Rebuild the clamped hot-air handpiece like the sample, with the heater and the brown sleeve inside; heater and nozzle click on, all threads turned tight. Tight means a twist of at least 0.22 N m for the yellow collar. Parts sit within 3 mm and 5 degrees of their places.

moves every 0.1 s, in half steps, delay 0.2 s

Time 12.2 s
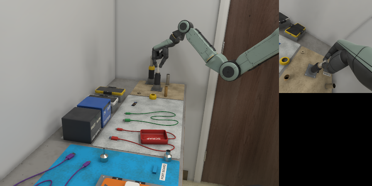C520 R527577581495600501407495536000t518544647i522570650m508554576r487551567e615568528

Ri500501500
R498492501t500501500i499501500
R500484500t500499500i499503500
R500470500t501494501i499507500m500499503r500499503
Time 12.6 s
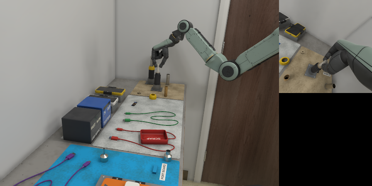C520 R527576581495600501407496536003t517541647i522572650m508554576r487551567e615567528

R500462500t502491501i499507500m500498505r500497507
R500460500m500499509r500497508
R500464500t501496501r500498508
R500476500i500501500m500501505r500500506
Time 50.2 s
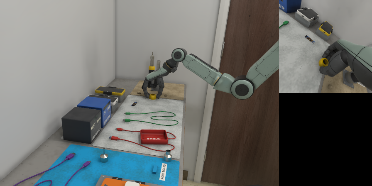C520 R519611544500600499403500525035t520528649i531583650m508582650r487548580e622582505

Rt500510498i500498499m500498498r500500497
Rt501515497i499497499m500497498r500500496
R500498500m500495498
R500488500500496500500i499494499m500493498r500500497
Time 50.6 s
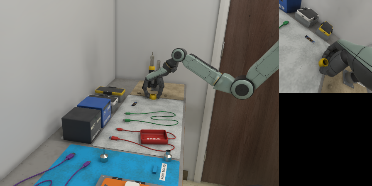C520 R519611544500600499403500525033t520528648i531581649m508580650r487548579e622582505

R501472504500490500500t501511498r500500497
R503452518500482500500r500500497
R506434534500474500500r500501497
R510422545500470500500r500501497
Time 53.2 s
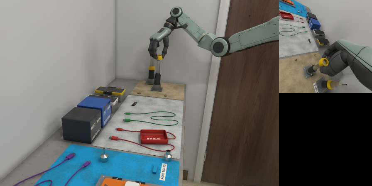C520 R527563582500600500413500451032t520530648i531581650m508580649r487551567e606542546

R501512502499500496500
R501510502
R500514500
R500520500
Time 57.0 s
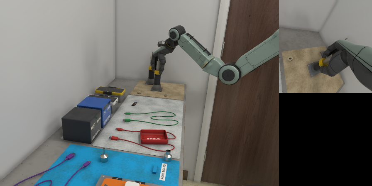C520 R527586582498600498459501591031t519530648i531580649m508580650r487552567e609569518

R499500498500578500500
R499500498502574499500
R499500498499570498500i499494499
R499500498499558498500t501506499i500497499m500497499
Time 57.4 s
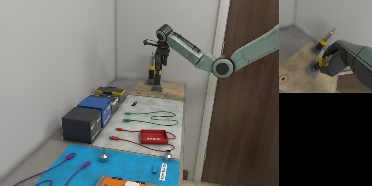C520 R527586582497600499519502598031t519530648i531581649m508580650r487552567e599560516

R499500498499542498500t499500500i500499500m500500501
R499500498500524500500t500499500i500501500m500501500
Rt500499500
Rt501499500i500501500m500501499
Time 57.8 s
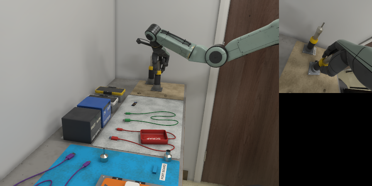C520 R527586581498600500558501581032t519529648i531581650m508580650r487552567e590547518

Rt500498500i500501500m500501500
Rt500496500i499504500m500504500
R500500500500496500500t500497500
R500500500500478500500t500499500m500502500
R500500500500454500500i500501500m500502500r500498504
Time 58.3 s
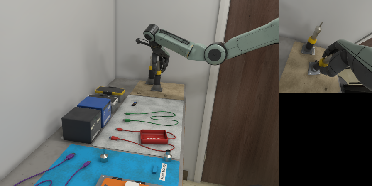C520 R527586581498600500561501579038t519527648i531584650m508583650r487552567e589546518

R501500502500436500500r500497507
R502500501500428500500r500497509
R502500499500422500500r500498508
R500500500500418500500t501500500
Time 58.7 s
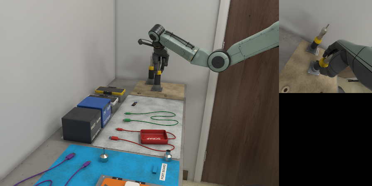C520 R527586581498600499534501594042t519526648i530587650m508586650r487550571e595556516

R500500500500418500500r500500503
R500500500500418500500
R501500502499418502500
R501500502499420502500
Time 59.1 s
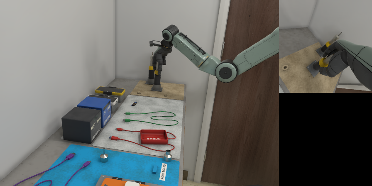C520 R527586581500600498467501594042t520526648i530587650m508587650r487548579e609569517

R500502500498420501500
R498502501498418501500
R499500502498418501500
R501500502498420501500
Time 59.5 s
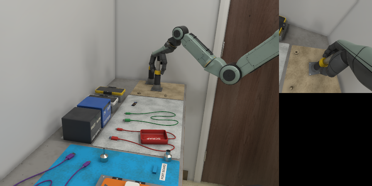C520 R527586581501600499423502564042t520526648i530587650m508587650r487548579e614570522

R500500500498420501500
R500500500496420501500
R500498500496422501500
R500498500498430501500t500502500i500498500m500497500
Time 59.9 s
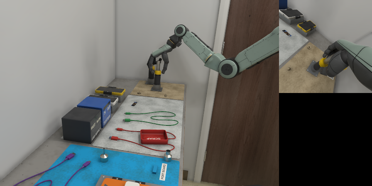C520 R527586581502600500400502500042t520526648i530587650m508587650r487548579e613561534

R500500500498450499500t500504500i500495500m500495500
R502498499498470499500t500504500m500495500
Rt500504500i500495500m500495500
R500498500500498500500t499498500i500495500m500495500
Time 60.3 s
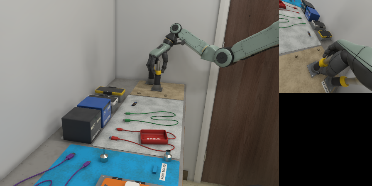C520 R527586581502600499410501456037t520528648i530584650m508583650r487548579e609551542

Rm501500499
R500500500500508500500t500504499i500499499m500498498
R502500499500530500500t501511498i500497499m500495498r500500497
R502500499500552500500t501512498
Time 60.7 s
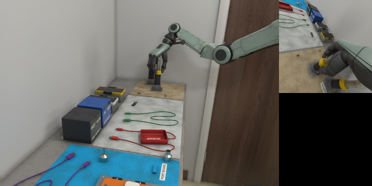C520 R527586581502600499411501454035t519526649i531580650m508582650r487548579e609551541

R500500500500568500500i499495499r500500496
R500500500500578500500t501510498m500494498r500500497
R500500500502582499500t501512497i499494498m500493497r500500497
R500500500502582499500r500500497
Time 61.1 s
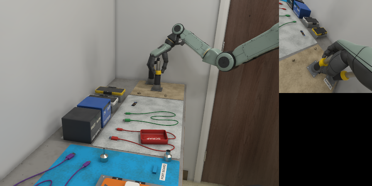C520 R527586581502600498401501487032t519530648i531580650m508581650r487548576e613560536

R502500499500580500500m500493498r500501497
R502500499500580500500r500501497
R500500500499582498500t501512498r500501497
R499500498501582498500
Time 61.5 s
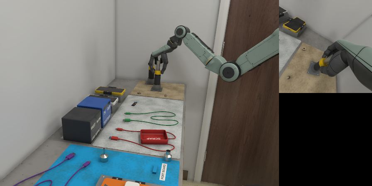C520 R527586581500600497415501553031t519530648i531580649m508581650r487549572e614570523

R499500498501580498500r500501497
R502500499501580498500
R502500499499582498500
R499500498500582500500r500501499
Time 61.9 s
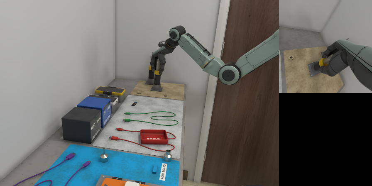C520 R527586581499600498462502592031t519530648i531580649m508581650r487550568e608568517

R499498498501578498500
R501498498499574498500
R501500498500572500500
R502498499500564500500t501507498i499496499m500495498
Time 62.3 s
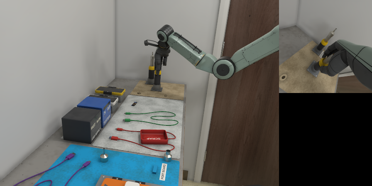C520 R527586581498600499514501599031t519530648i531580649m508581650r487551567e599561516

R502498499499546498500t500501500i500499500m500499500
R501498498499528498500t499500500i500501500m500501500
R501498498500512500500t499500500
Rt500499500i500501500m500501500
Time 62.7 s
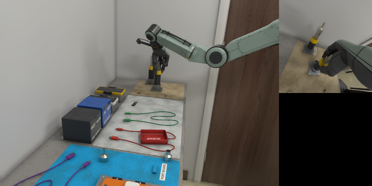C520 R527586582498600500557501582032t520529648i531580649m508581650r487551567e590548518

Ri500501500m500501500
Rt500496500i500504500m500504500
Rt500497500
R498500501500486500500t500498500
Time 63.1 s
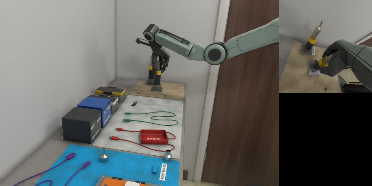C520 R527586581498600500562501579036t520528649i532583650m508583650r487551567e589546518

R498500501500464500500m500502500r500498505
R500500500500442500500i499501500r500499506
R501500502500428500500r500500508
R502500499500424500500r500499507
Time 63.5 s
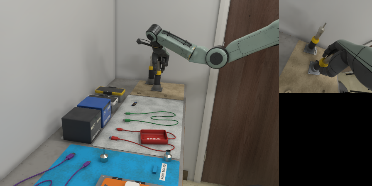C520 R527586581498600499546501589042t519525649i531586650m508587650r487550569e591550517

R502500499500422500500r500499506
R501500502501420502500r500498504
R500500500501420502500
R500500500500420500500
